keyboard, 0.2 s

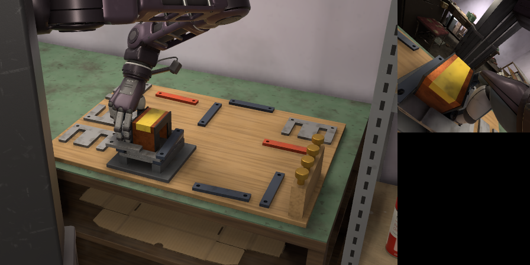R -139 630 1064, 0 100 0, -39 0 -92, 50, tips 12 9 104, 19 72 105, 5 71 105, -8 33 54, -18 33 49. Base. Camera 700, 1 51 86, 100 -1 0

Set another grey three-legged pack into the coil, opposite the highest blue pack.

> r8 x24 thumb 1 15 -3 index 0 -7 -1 middle 0 -7 -2 ring 0 1 -3 little 0 0 -2
